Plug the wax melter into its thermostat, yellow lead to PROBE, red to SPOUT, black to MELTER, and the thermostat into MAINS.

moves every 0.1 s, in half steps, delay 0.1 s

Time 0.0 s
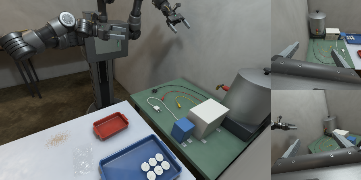C535 R489544441600507502501510401110e377553397 L587547504550550429414520454110e511479527

hold
B500500497
B499500489
B497500477
B495500464
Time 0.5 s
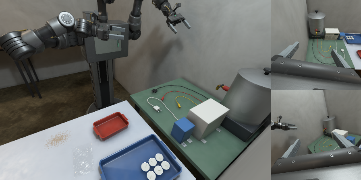C535 R488544440600507500500510400110e375553397 L586547501548550428413520456110e510479526

L496498499 B494500454
R496500499 L496498497 B493500443
R496500499 B491500435
B490501428
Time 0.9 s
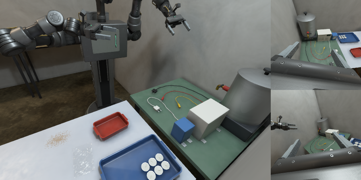C535 R472544436599507486486510402110e357553408 L578547483538550422407520468110e507479519

B490501423
R498498502 L498498502 B490501420
B489501419
B489501417
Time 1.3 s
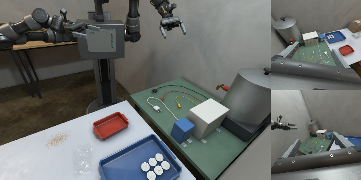C535 R446544435593507465464510407110e328553432 L560547456519550415403520490110e499479507

B490501420
B490501424
B490501429
B491501435
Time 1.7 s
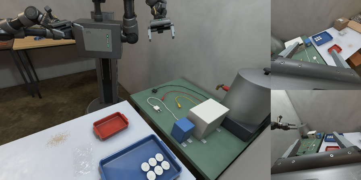C535 R419544439583507444444510418110e304554464 L535547434500550413403520512110e487479497

B493501444
R502500500 B494500454
B495500463
R504500499 L504502501 B497500474
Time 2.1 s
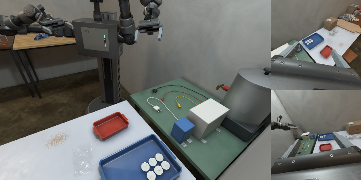C535 R403544446573507432432510427110e292553490 L516547423486550414406520527110e478479492

B499500486
R504500499 L504500501
hold
hold
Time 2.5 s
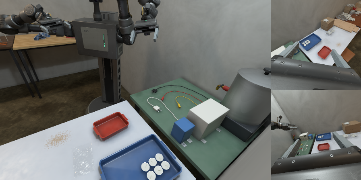C535 R399544447571507430429510430110e289553498 L512547420483550415407520530110e476479491

hold
hold
hold
hold
L512514500502498500460e520494505
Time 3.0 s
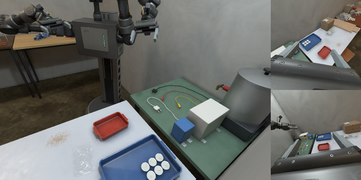C535 R400544447571507430429510430110e289553497 L512547420483550415407520530110e476479491

L524528501502496502460e544492504
L542552500503494505460e571496486
L559572500505494505460
L569584498508492503460
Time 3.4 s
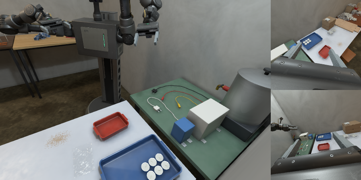C535 R399544447571507430429510430110e289553497 L518554421485551415406518528079e488479488

L571588498508490503464
L569588500507490505500
L568588502507490505500
L570588502507490505500e607546457
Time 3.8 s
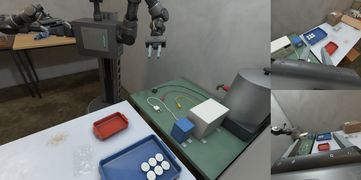C535 R400544447571507430429510430110e289553497 L532572421488555417404513523036e509485477

L573588500505490505500e602552462
L573588500505490505500e598558465
L570588502508490503500e588564466
L568586502508490503500
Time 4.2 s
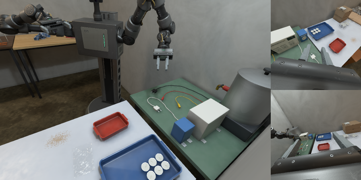C535 R400544447571507430429510430110e289553497 L546589421491558419402509517036e529496470

L570588502507490505500
L571588500507490505500
L571586500507490505500
L570586502507490505500
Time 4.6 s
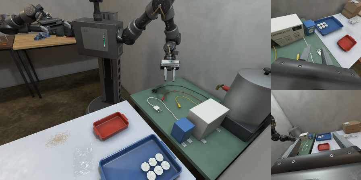C535 R400544447571507430429510430110e289553497 L560607421495562422401505511036e544511465

L568586502505490505500
L566584501506490503500
L564576501506492503500e550562503
L559564500506492503500
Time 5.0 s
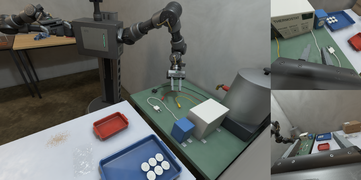C535 R400544447571507430429510430110e289553497 L572622421497564424400502506036e553522464

L550552501504494503500
L536538503
L524524501502498500500
L512512502
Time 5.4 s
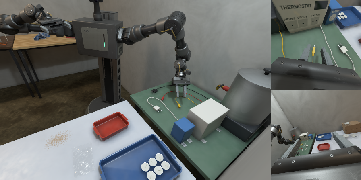C535 R400544447571507430429510430110e289553497 L583634421498567425400500502036e561533465

hold
hold
hold
hold
L495512495500496500500
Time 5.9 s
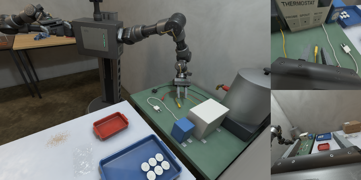C535 R400544447571507430429510430110e289553497 L584635421499567426400500501036e561533465

L491526493500494500500
L488542488500494500500
L490548488500494500500
L494546487
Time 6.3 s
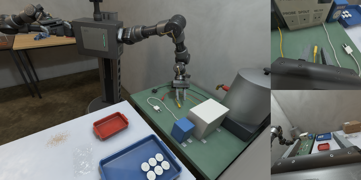C535 R400544447571507430429510430110e289553497 L582641420501567426400500498036e562538464

L497538490
L499528494
L499518496
hold
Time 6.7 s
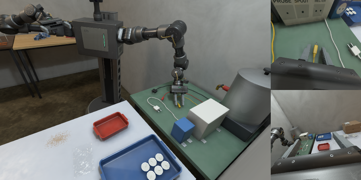C535 R400544447571507430429510430110e289553497 L582648418502567426400500497036e563542464

L500502500
hold
hold
L500500502500498500465
hold
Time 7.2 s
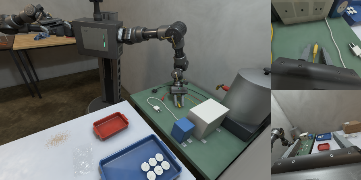C535 R400544447571507430429510430110e289553497 L582649418503567426400500496036e564543464

hold
hold
hold
hold
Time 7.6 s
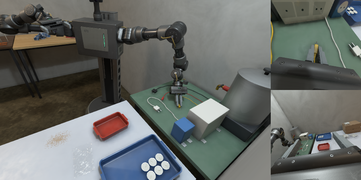C535 R400544447571507430429510430110e289553497 L582649418503567426400500496012e564543464

L500492498
L502482498
L507466497500498500500
L513454496500492500500
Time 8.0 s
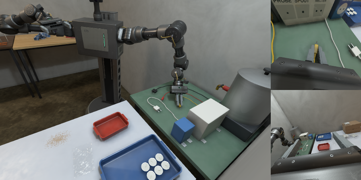C535 R400544447571507430429510430110e289553497 L583646417503567426400500495012e562541463

L523456491500484500500e478458497
L534470489500472498500
L542484488500464498500
L546490486500460500500
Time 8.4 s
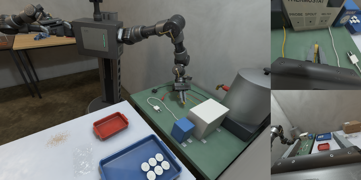C535 R400544447571507430429510430110e289553497 L589639415516567427402500479012e558534461

L548492489500460500500
L548492489500460500500
L547492484500464498500e471490478
L544496478500470498500e476496481
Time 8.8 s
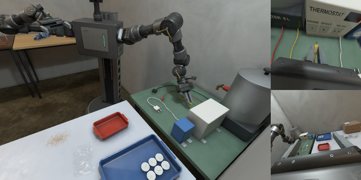C535 R400544447571507430429510430110e289553497 L597638413532567433410499456012e553532458

L536498473500480498500e486502486
L524502475500490500500
L513502482500496500500
hold
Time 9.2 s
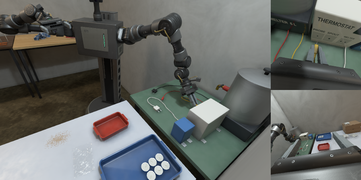C535 R400544447571507430429510430110e289553497 L604638408540567438416500446012e550533455

hold
hold
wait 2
L505500495
L510500487
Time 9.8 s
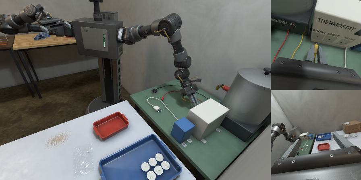C535 R400544447571507430429510430110e289553497 L604638408541567437416500446012e550533455

L513500482
L513500478
L513498480
L510498483
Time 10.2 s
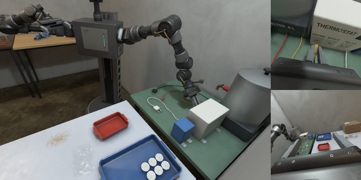C535 R400544447571507430429510430110e289553497 L606638404541567437416500446012e550534454

L508500489
L505498491
hold
hold
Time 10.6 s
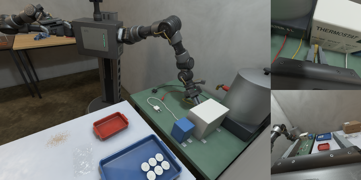C535 R400544447571507430429510430110e289553497 L608638402540567438416500446012e550535454

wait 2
L503498494
L508498489
L510498483
L513498478e493514489
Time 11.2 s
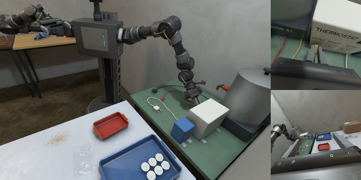C535 R400544447571507430429510430110e289553497 L608638402540568438416500446012e551536454

L516500476e488516484
L515500478e488516484
L513498478e493514489
hold
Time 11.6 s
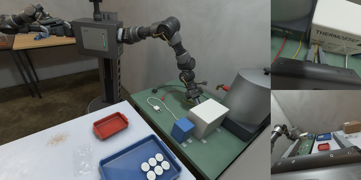C535 R399544448571507430429510430110e289553497 L609638401539568439416500446012e549538451

hold
hold
hold
L507498491
L500498502
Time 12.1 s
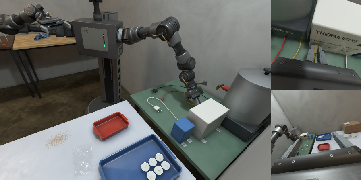C535 R399544448571507430429510430110e289553497 L609638401539569439416500446012e548538451

L497498504
hold
hold
hold
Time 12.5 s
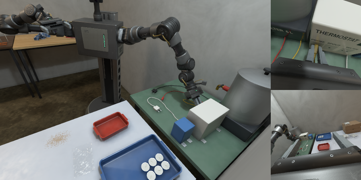C535 R400544447571507430429510430110e289553497 L609638401541567438416500445012e548537451

hold
L498498502500502500524
hold
hold
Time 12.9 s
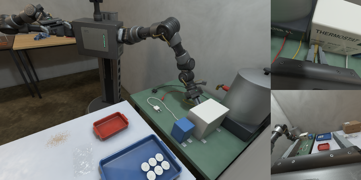C535 R400544447571507430429510430110e289553497 L609638401541567438416500446012e548537451

hold
hold
hold
L497494504
L492484511
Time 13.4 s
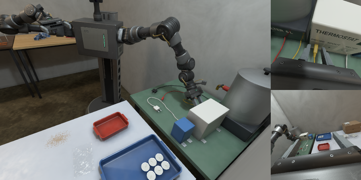C535 R400544447571507430429510430110e289553497 L608638401540567437416500446036e548537451

L485468520
L480450529500502500500
L464450537500512500500
L449466545502526500500e510458530
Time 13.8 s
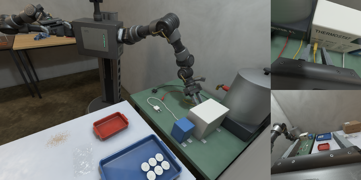C535 R400544447571507430429510430110e289553497 L605631406540567437415500447036e545528453

L434486551502540500500e529474538
L426502554502550500500e544492543
L417510557502556500500
L415512557502560502500
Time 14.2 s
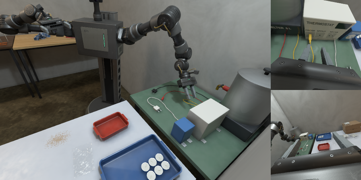C535 R400544447571507430429510430110e289553497 L592628416521568430404501472036e551525461

L411512558502562502500
L413512560500560502500
L413514560500558500500e533516525
L419518559502554500500e534510533
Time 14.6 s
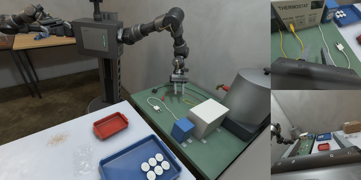C535 R400544447571507430429510430110e289553497 L576630426495569427400501507036e557527465

L428526552502546502500e534512533
L439536546502534502500e529522522
L455538534502522502500
L471530522502512500500
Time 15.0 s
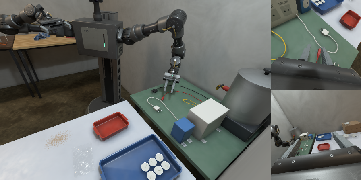C535 R400544447571507430429510430110e289553497 L561636437473569433408501538036e564532471

L482518512500508500500
L493508507
hold
hold
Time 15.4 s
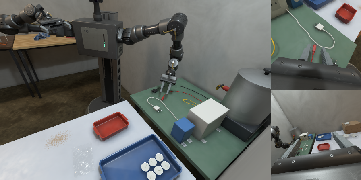C535 R400544447571507430429510430110e289553497 L558639439469569435410501543036e565534471

L500500500
L498502498
L497512493
L497524490
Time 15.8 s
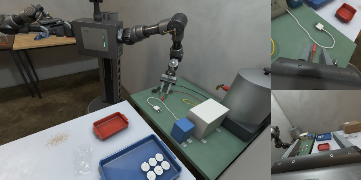C535 R400544447571507430429510430110e289553497 L558640439469569435410500543036e565534471

L496536487502502500500
L494542485
L496536487500502500500
L497524493
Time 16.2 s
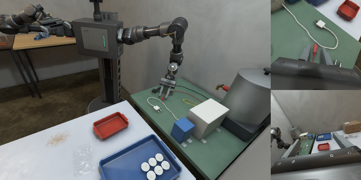C535 R400544447571507430429510430110e289553497 L557647436468570436410500544036e567539471

L500510498
hold
L500500500
hold
hold
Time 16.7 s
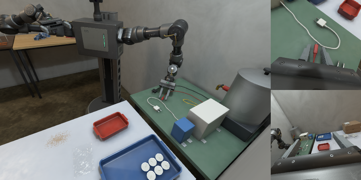C535 R400544447571507430429510430110e289553497 L557649435468569435410500544036e568541471

L500500500500500500464
hold
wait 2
L500500500
L500500500500500500500
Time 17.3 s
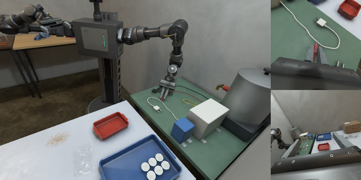C535 R400544447571507430429510430110e289553497 L557649435468569436410500544012e568541471

L500494500
L502484498
L507470491500498500500
L514456484500492500500
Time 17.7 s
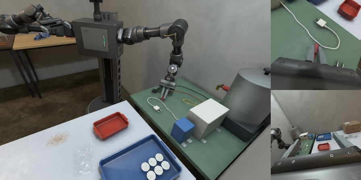C535 R400544447571507430429510430110e289553497 L557647435468570436410500544012e567539470

L526458473500480500500
L540470461500466500500
L551484451500456500500
L558490446500448500500
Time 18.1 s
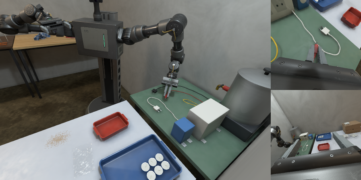C535 R400544447571507430429510430110e289553497 L562640430476570432405500532012e564534469

L560494446500446498500e476480482
L560494448500444498500
L560494448500444498500
L560494450500444498500
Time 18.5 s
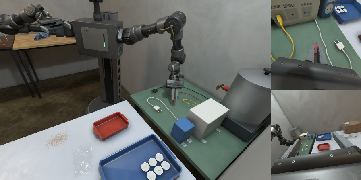C535 R400544447571507430429510430110e289553497 L575639419505570428400499492012e557530464

L560496450500446498500
L558496450500448498500e442490453
L553496451500454500500
L549496452500464500500e446510454
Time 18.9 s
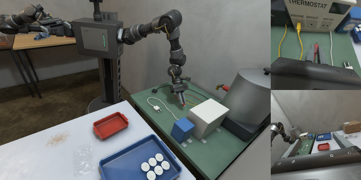C535 R400544447571507430429510430110e289553497 L586638410527570434408500462012e549528457

L538500459500478498500e448520452
L525502469e461522462
L513502482e479514479
hold
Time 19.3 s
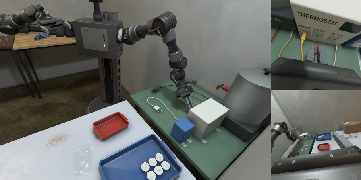C535 R400544447571507430429510430110e289553497 L593638401539569439416500446012e541531449

hold
L500500500
hold
hold
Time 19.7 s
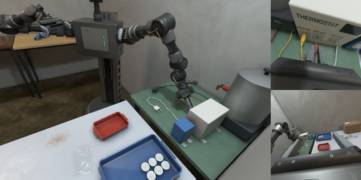C535 R400544447571507430429510430110e289553497 L594638401539569439416500446012e540532447

L505500495e493506493
L508500487e488510488
L513498478e486514486
L516500476e488516486
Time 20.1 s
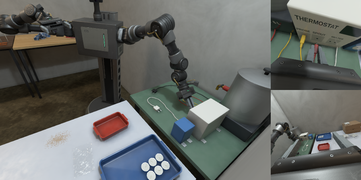C535 R400544447571507430429510430110e289553497 L595638399539569439416500446012e539533446

L515500478e488518486
L513500482e488518486
L511500479e488518486
L514500476500500500500e486518486
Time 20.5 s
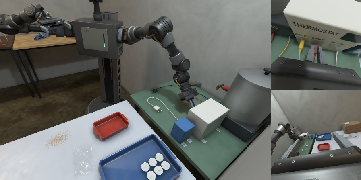C535 R400544448571507430429510430110e289553497 L598638396539570440416500446012e536537444

L516500476e490518488
L514502476e492520489
hold
L513500480
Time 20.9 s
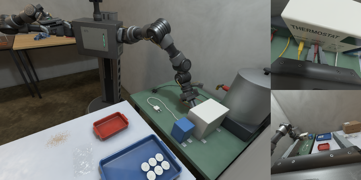C535 R399543448571507430429510430110e289553497 L599638394538571441416500446012e534540441

hold
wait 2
L505500491
L498500500
L498500502
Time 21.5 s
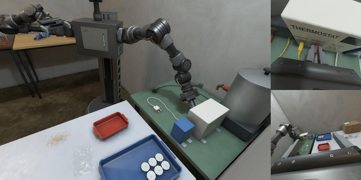C535 R399544448571507430429510430110e289553497 L599638394538571441416500446012e534539441

L496500501
hold
hold
hold
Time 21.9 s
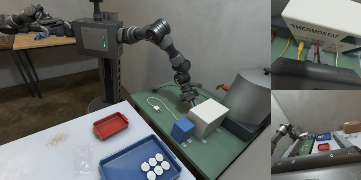C535 R400544447571507430429510430110e289553497 L599638394539569440416500446012e533539441

L496500501500500502540
hold
hold
hold
hold
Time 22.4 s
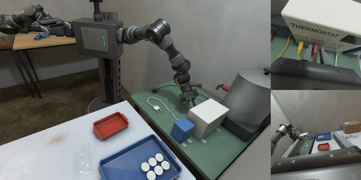C535 R400544447571507430429510430110e289553497 L598638394539570440416500446033e533539441

hold
L499494504
L495482509
L487466520500502500500
